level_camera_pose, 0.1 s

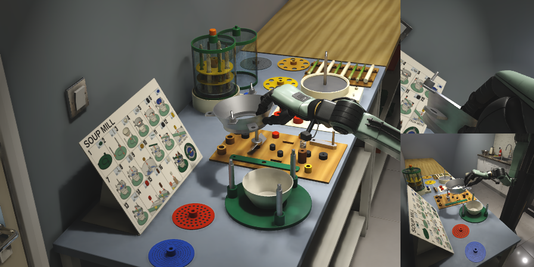R 133 823 1528, -48 72 49, -48 -69 54, 0, tips 20 51 147, 32 66 150, 8 67 150, -14 51 67. Base. Camera 1059, -3 49 87, 100 6 0
R533706632452572549452431554000t500500500i500500500m500500500r500500500 B500500500

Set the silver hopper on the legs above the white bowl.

R538703621449570550452428551000t508536480i493475488m498478487
